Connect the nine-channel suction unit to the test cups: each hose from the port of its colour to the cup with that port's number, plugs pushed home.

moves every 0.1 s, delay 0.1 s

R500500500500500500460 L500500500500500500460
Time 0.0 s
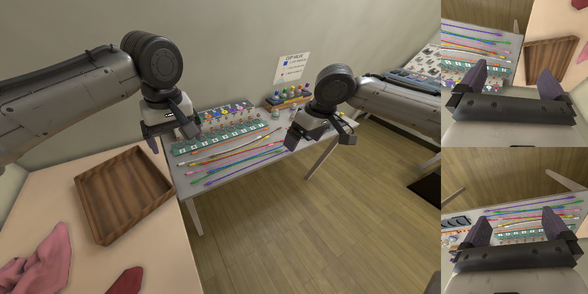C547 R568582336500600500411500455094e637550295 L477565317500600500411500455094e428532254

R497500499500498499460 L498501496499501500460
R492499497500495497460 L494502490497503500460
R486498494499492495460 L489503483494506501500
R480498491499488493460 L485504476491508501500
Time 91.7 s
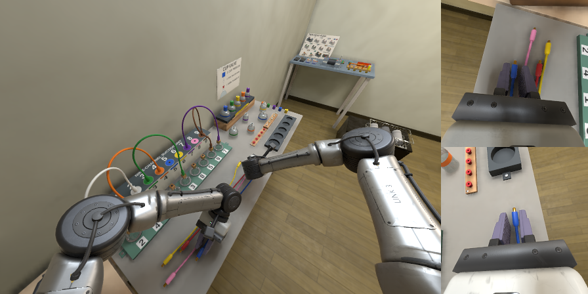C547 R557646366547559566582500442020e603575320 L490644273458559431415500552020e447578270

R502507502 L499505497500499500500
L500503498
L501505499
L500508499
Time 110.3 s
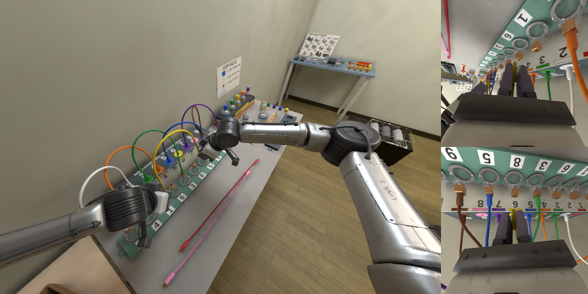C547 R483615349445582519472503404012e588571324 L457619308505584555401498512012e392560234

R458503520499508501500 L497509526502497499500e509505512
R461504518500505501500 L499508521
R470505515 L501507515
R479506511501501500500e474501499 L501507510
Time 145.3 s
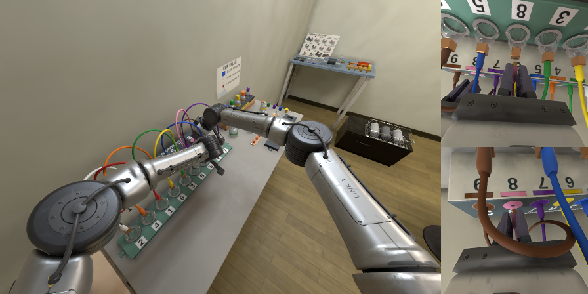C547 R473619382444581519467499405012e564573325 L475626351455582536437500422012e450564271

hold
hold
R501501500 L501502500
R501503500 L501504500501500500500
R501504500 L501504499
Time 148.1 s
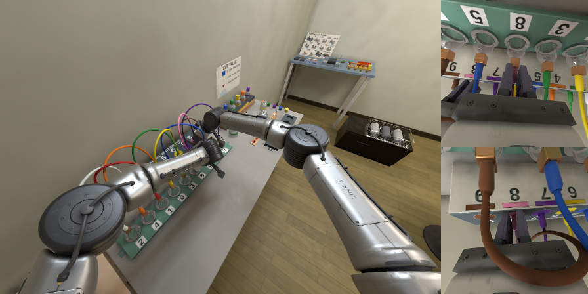C547 R473624382445581519467500405012e563575325 L475631350455582536437500422012e450567271

L500503501
R500501500 L500501500
hold
hold
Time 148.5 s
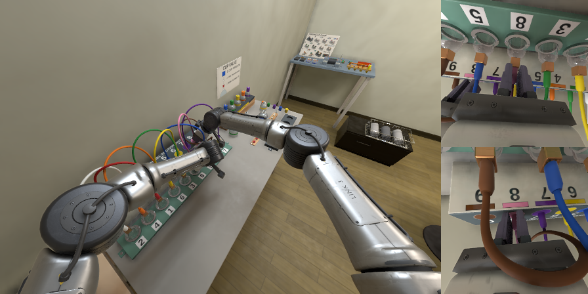C547 R473624382445581519467500405012e563575325 L475631351454581537437500422017e451567271

hold
R500501501
hold
hold
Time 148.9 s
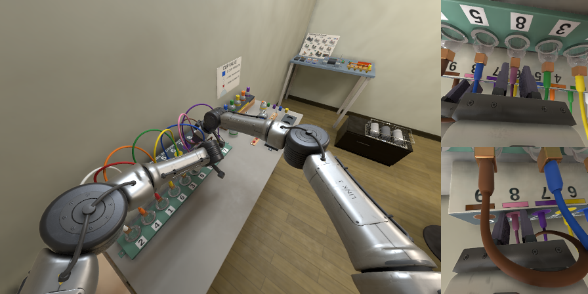C547 R473624382445581519467500406022e564576325 L475631351454581537437500422023e451567271

hold
R501493499e503493500 L506495495
R503483499e506488500 L512489490
R505471499e508482500 L518484485
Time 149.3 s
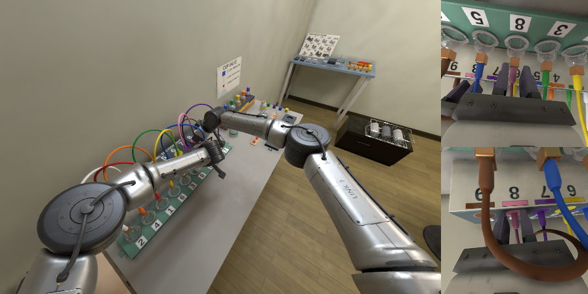C547 R474622382444581519467500406023e564575325 L477630349455581537437500422023e451566271

R508466498e511480500 L523482482500500500517
R515465496 L528486477
R525468495 L530489474
R536475494 L530488470
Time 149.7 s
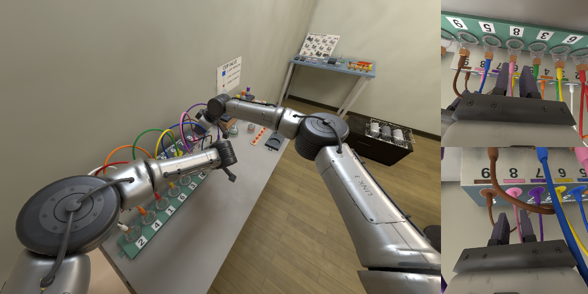C547 R479608381444581519467500406023e569566325 L487623341454581537437500422023e452559270

R543481492500499500517 L528484467e505481497
R547489491 L524483469e506480497
R548493490 L520485473e505484497
R549498490 L514489481
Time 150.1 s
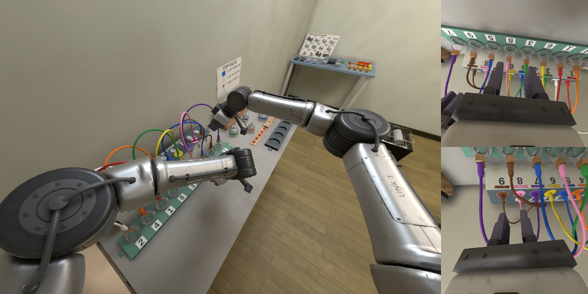C547 R497601378444581519468500405024e588562323 L498617328455581537437500423040e454553270

R547499490 L509492487
R542500491e538501486 L505496494
R535500493e532499486
R526500495
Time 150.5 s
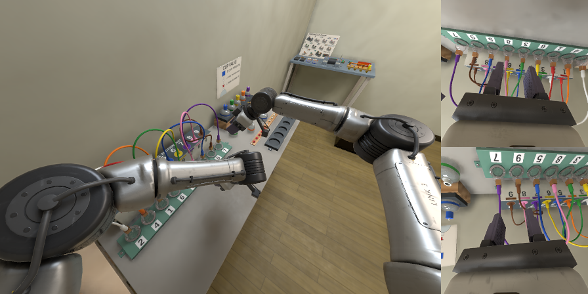C547 R517600374444581519468500405040e607563318 L502614323455581537437500422040e455549269

R517500496
R508500498
hold
hold
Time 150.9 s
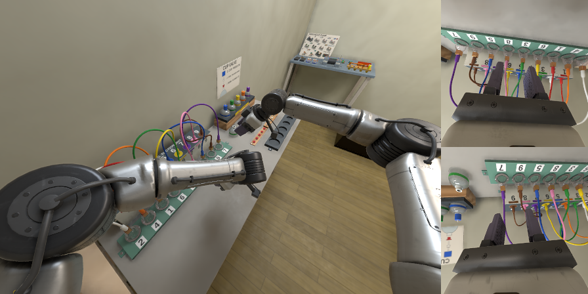C547 R523600373444581519468500405040e614563315 L502614323454581537437500422040e456550269

R499500500
hold
hold
hold
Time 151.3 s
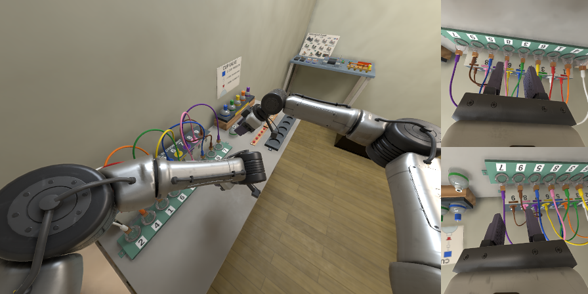C547 R523600373444581519468500405040e614563315 L502614323454581537437500422040e456550269

hold
hold
hold
hold
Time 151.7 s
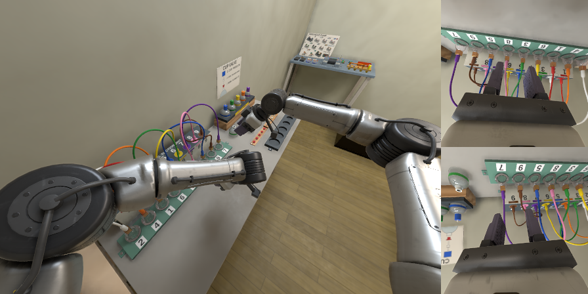C547 R523600373444581519468500405040e614563315 L502614323454581537437500422040e456550269

done
